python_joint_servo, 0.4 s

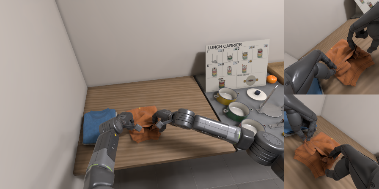R joints 89 3 -71 60 43 -64 57, 700 69 51, 9 20 -98, 99 7 11, 42, tips 15 18 124, 24 75 125, 6 75 125, -10 40 66, -22 39 59. L joints 117 28 -133 56 -30 29 155, 734 202 63, 8 -19 -98, -89 43 -16, 0, tips 15 -38 125, 23 -47 125, 8 -51 126, -10 -43 56, -22 -42 51. Torso joints 176. Base. Camera 242 279 764, 69 -20 -69, -32 -95 -4
right.servo_j([1.547, 0.055, -1.248, 1.046, 0.756, -1.113, 0.992])
right.gripper.move(0.042)
right.move_thumb(0.015, 0.018, 0.124)
right.move_index(0.024, 0.075, 0.125)
right.move_middle(0.006, 0.075, 0.125)
right.move_ring(-0.010, 0.040, 0.066)
right.move_little(-0.022, 0.039, 0.059)
left.servo_j([2.046, 0.494, -2.314, 0.983, -0.526, 0.514, 2.697])
left.gripper.move(0.000)
left.move_thumb(0.015, -0.038, 0.125)
left.move_index(0.023, -0.047, 0.125)
left.move_middle(0.008, -0.051, 0.126)
left.move_ring(-0.010, -0.043, 0.056)
left.move_little(-0.022, -0.042, 0.051)
torso.move(0.176)
base.move(0.000, 0.000, 0.000)

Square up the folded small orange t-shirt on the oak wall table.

right.servo_j([1.553, 0.038, -1.242, 1.000, 0.766, -1.097, 0.966])
right.gripper.move(0.030)
right.move_thumb(0.015, 0.023, 0.124)
right.move_index(0.024, 0.068, 0.125)
right.move_middle(0.006, 0.068, 0.125)
right.move_little(-0.021, 0.039, 0.059)
left.move_thumb(0.017, -0.061, 0.116)
left.move_index(0.021, -0.037, 0.120)
left.move_middle(0.005, -0.039, 0.120)
left.move_ring(-0.010, -0.044, 0.056)
left.move_little(-0.021, -0.041, 0.051)
